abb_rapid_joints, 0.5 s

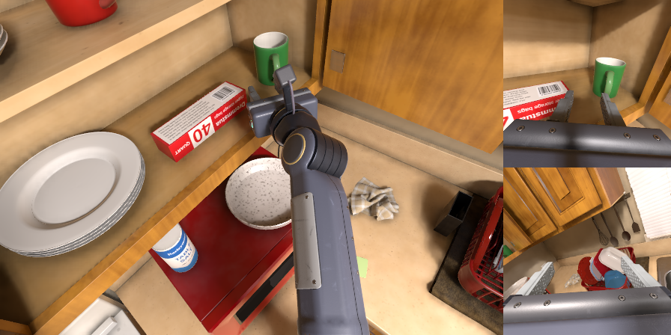R joints -4 -43 -20 121 48 50 124, 318 -267 1383, 84 54 -7, 47 -78 -41, 110. L joints 41 -10 8 74 123 -28 40, 374 657 1510, 54 83 -14, 84 -55 0, 44. Torso joints 594. Camera 35 355 1823, 42 48 -77, 65 -75 -11
T_ROB_R: MoveAbsJ [-3.8,-42.5,-20.3,120.7,47.6,49.8,123.8], vmax, fine, tool0;
T_ROB_R: g_MoveTo 110.0;
T_ROB_L: MoveAbsJ [41.4,-9.6,7.7,74.5,123.4,-27.9,39.9], vmax, fine, tool0;
T_ROB_L: g_MoveTo 43.9;
Set_torso [594.5];

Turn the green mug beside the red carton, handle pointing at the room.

T_ROB_L: MoveAbsJ [42.9,-5.3,9.3,74.2,113.0,-14.7,50.0], vmax, fine, tool0;
T_ROB_L: g_MoveTo 45.7;
